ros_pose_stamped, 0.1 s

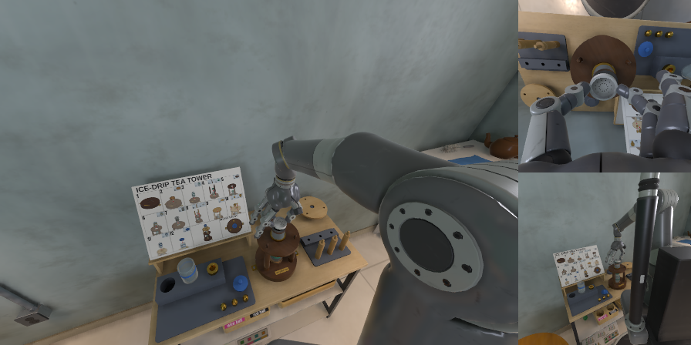R 476 144 277, -2 3 -100, -43 90 3, 45, tips 0 -38 176, 30 96 176, 0 31 178, -30 95 176. Base. Camera 27 167 811, 81 9 -58, 12 -99 0
pose: {position: {x: 0.4760, y: 0.1435, z: 0.2767}, orientation: {x: 0.223, y: -0.975, z: -0.014, w: 0.005}}
gripper: {position: 0.0455}
thumb: {thumb_x: 0.0000, thumb_y: -0.0376, thumb_z: 0.1759}
index: {index_x: 0.0303, index_y: 0.0957, index_z: 0.1758}
middle: {middle_x: 0.0000, middle_y: 0.0312, middle_z: 0.1779}
ring: {ring_x: -0.0303, ring_y: 0.0950, ring_z: 0.1763}
base: {forward: 0.0000, left: 0.0000, turn_left: 0.000}

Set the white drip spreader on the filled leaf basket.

pose: {position: {x: 0.4750, y: 0.1445, z: 0.2736}, orientation: {x: 0.223, y: -0.975, z: -0.014, w: 0.005}}
gripper: {position: 0.0307}
thumb: {thumb_x: 0.0000, thumb_y: -0.0304, thumb_z: 0.1748}
index: {index_x: 0.0303, index_y: 0.0955, index_z: 0.1759}
middle: {middle_x: 0.0000, middle_y: 0.0214, middle_z: 0.1755}
base: {forward: -0.0001, left: 0.0000, turn_left: 0.001}
